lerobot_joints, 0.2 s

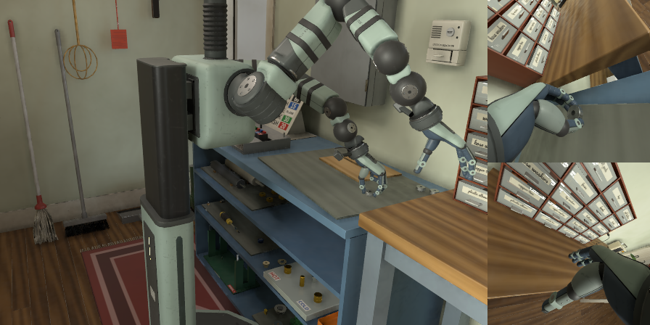R joints 141 5 -78 121 -50 3 -4, 343 -538 247, 0 0 -100, 77 -64 0, 81, tips 13 -10 103, 18 89 104, 3 90 105, -11 90 102. L joints 93 -20 66 66 38 10 -54, 457 -239 60, 1 1 -100, -59 80 0, 21, tips 12 -20 104, 21 -53 106, 5 -53 105, -8 -34 50. Torso joints 754. Base. Camera -446 -1083 566, 45 83 -33, 88 -48 1
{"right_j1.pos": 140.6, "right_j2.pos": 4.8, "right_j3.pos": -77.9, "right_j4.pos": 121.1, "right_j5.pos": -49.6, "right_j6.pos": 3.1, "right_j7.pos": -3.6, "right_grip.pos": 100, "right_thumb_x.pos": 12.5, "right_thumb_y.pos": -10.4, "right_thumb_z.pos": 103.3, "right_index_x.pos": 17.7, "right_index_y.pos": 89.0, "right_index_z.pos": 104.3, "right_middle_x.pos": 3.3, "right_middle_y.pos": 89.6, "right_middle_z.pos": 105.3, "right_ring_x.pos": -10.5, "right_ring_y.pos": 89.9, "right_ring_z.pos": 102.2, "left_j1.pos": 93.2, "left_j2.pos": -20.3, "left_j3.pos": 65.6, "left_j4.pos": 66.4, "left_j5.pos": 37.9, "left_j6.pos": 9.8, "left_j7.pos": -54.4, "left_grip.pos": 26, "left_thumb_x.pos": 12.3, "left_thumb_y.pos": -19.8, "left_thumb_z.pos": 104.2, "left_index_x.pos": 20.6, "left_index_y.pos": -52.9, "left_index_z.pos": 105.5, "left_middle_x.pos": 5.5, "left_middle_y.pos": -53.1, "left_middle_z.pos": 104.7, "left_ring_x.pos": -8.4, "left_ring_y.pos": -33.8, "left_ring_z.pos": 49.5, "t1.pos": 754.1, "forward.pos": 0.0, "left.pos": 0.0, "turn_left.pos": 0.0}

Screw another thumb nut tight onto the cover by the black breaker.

{"right_j1.pos": 140.6, "right_j2.pos": 4.8, "right_j3.pos": -78.0, "right_j4.pos": 121.0, "right_j5.pos": -49.6, "right_j6.pos": 3.1, "right_j7.pos": -3.6, "right_grip.pos": 100, "right_thumb_x.pos": 12.5, "right_thumb_y.pos": -10.3, "right_thumb_z.pos": 103.3, "right_index_x.pos": 17.8, "right_index_y.pos": 89.0, "right_index_z.pos": 104.3, "right_middle_x.pos": 3.3, "right_middle_y.pos": 89.6, "right_middle_z.pos": 105.3, "right_ring_x.pos": -10.6, "right_ring_y.pos": 89.9, "right_ring_z.pos": 102.2, "left_j1.pos": 97.5, "left_j2.pos": -19.2, "left_j3.pos": 68.9, "left_j4.pos": 69.1, "left_j5.pos": 41.2, "left_j6.pos": 8.3, "left_j7.pos": -52.5, "left_grip.pos": 8, "left_thumb_x.pos": 14.1, "left_thumb_y.pos": -36.9, "left_thumb_z.pos": 100.1, "left_index_x.pos": 18.9, "left_index_y.pos": -43.7, "left_index_z.pos": 102.5, "left_middle_x.pos": 5.2, "left_middle_y.pos": -46.4, "left_middle_z.pos": 101.9, "left_ring_x.pos": -8.4, "left_ring_y.pos": -34.3, "left_ring_z.pos": 48.7, "t1.pos": 754.1, "forward.pos": 0.1, "left.pos": 0.0, "turn_left.pos": 0.0}
